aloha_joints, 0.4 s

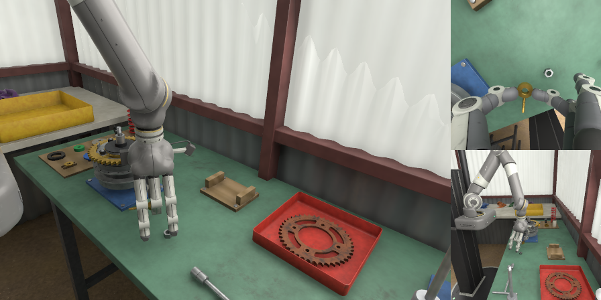R joints -37 31 -46 137 41 34 55, 418 -34 801, 0 0 -100, -40 -92 0, 24, tips 0 -26 158, 30 101 174, 0 21 160, -30 99 174. Torso joints 705. Base. Camera 140 -581 1243, 61 66 -44, 75 -66 5
[-0.638, 0.543, -0.797, 2.390, 0.707, 0.593, 0.955, 0.16, 0.000, -0.026, 0.158, 0.030, 0.101, 0.174, 0.000, 0.021, 0.160, -0.030, 0.099, 0.174, 0.705, 0.000, 0.000, 0.000]

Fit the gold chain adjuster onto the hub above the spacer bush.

[-0.761, 0.278, -0.851, 2.369, 0.176, 0.722, 0.618, 0.06, 0.000, -0.017, 0.154, 0.030, 0.101, 0.174, 0.000, 0.008, 0.154, -0.030, 0.095, 0.176, 0.705, 0.000, 0.000, 0.000]
